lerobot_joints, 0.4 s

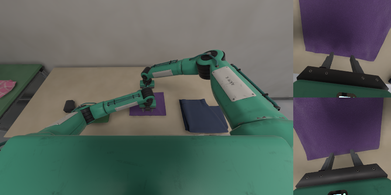R joints 83 6 -122 69 95 -57 -117, 625 -3 859, -1 0 -100, -1 100 0, 54. L joints 41 16 -73 101 44 -97 74, 448 -6 860, -1 0 -100, -1 -100 0, 54. Torso joints 770. Base. Head 0 57. Camera 126 1 1547, 54 0 -84, 0 -100 0
{"right_j1.pos": 82.6, "right_j2.pos": 5.9, "right_j3.pos": -121.6, "right_j4.pos": 68.7, "right_j5.pos": 95.3, "right_j6.pos": -57.1, "right_j7.pos": -117.1, "right_grip.pos": 49, "left_j1.pos": 40.8, "left_j2.pos": 16.4, "left_j3.pos": -72.9, "left_j4.pos": 100.7, "left_j5.pos": 44.1, "left_j6.pos": -97.0, "left_j7.pos": 73.6, "left_grip.pos": 49, "t1.pos": 770.1, "forward.pos": 0.0, "left.pos": 0.0, "turn_left.pos": 0.0, "pan.pos": 0.1, "tilt.pos": 57.3}

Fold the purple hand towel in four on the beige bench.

{"right_j1.pos": 82.2, "right_j2.pos": 5.2, "right_j3.pos": -122.8, "right_j4.pos": 67.5, "right_j5.pos": 96.0, "right_j6.pos": -55.9, "right_j7.pos": -117.5, "right_grip.pos": 49, "left_j1.pos": 40.2, "left_j2.pos": 16.6, "left_j3.pos": -73.3, "left_j4.pos": 100.1, "left_j5.pos": 43.1, "left_j6.pos": -95.4, "left_j7.pos": 73.2, "left_grip.pos": 49, "t1.pos": 769.8, "forward.pos": -0.1, "left.pos": 0.1, "turn_left.pos": 0.0, "pan.pos": 0.2, "tilt.pos": 57.3}
